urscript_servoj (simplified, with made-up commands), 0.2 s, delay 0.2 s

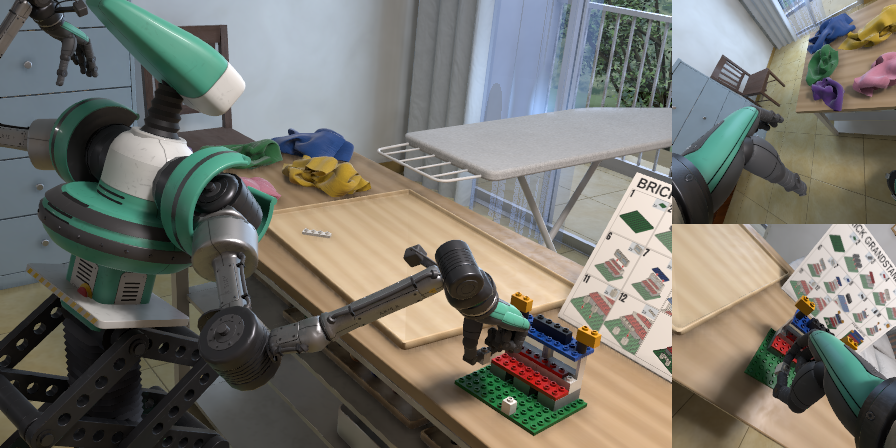R joints 143 134 -89 98 90 -87 -32, 260 -660 63, 2 1 -100, 100 -8 2, 4, tips 18 33 107, 18 59 108, 7 45 63, -10 42 56, -22 42 51. L joints 115 132 -32 122 111 -111 21, 196 471 289, -2 0 -100, -90 -43 2, 96, tips 15 12 123, 21 -106 124, 4 -106 125, -13 -107 122, -28 -104 102. Torso joints 111. Base. Camera -658 -1230 719, 66 65 -39, 72 -70 5
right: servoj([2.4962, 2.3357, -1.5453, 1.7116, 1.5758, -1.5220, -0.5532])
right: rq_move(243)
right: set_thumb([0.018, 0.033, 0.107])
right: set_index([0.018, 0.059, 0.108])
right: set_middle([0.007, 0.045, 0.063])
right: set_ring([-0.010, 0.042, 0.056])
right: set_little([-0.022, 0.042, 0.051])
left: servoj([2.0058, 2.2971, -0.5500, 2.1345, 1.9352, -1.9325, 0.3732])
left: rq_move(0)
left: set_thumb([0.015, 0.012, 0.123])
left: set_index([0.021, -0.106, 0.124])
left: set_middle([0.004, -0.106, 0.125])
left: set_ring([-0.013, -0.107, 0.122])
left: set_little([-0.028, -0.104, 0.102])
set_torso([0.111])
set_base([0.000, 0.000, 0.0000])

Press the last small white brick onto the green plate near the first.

right: servoj([2.4956, 2.3522, -1.5847, 1.6648, 1.5651, -1.4756, -0.6089])
right: rq_move(255)
right: set_thumb([0.018, 0.038, 0.104])
right: set_index([0.019, 0.052, 0.105])
right: set_ring([-0.011, 0.042, 0.056])
right: set_little([-0.021, 0.041, 0.051])
set_base([0.000, 0.000, 0.0001])
